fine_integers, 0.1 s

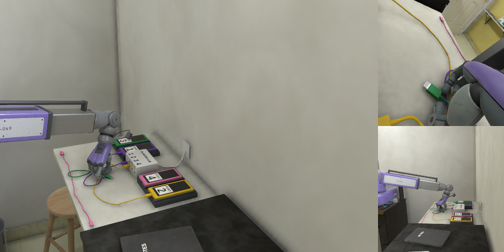R 569 144 -4, 5 0 -100, -71 -70 -4, 4, tips 18 31 104, 18 64 104, 7 36 86, -8 31 78, -19 33 70. Base. Camera 263 -1152 781, 42 82 -39, 89 -45 3
56898,14385,-422,-28751,12118,-782,364,1750,3104,10398,1825,6356,10357,663,3580,8617,-827,3106,7779,-1851,3275,7009,0,0,0

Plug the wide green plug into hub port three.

56961,14407,-690,-28724,12148,-784,0,1750,3604,10398,1817,6077,10396,659,3559,8560,-827,3131,7711,-1835,3293,7056,9,1,1
